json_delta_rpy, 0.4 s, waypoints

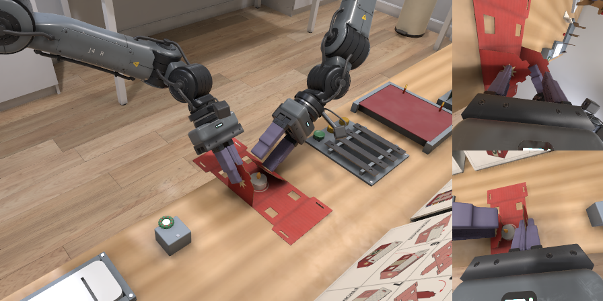R 323 -36 856, 72 2 -70, 1 -100 -2, 5. L 333 31 875, 2 -82 -57, 2 -57 82, 64. Base. Camera 712 -428 1411, -55 51 -66, 65 76 4

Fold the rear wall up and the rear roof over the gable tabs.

{"right": {"position": {"x": 0.1, "y": -3.8, "z": -6.9}, "rotation": {"roll": -0.8, "pitch": 0.5, "yaw": 0.2}, "grip": 0.01}, "left": {"position": {"x": -0.7, "y": 13.0, "z": 8.1}, "rotation": {"roll": 1.5, "pitch": -0.2, "yaw": 0.1}}, "base": {"forward": -0.1, "left": 0.1, "turn_left": 0.0}}
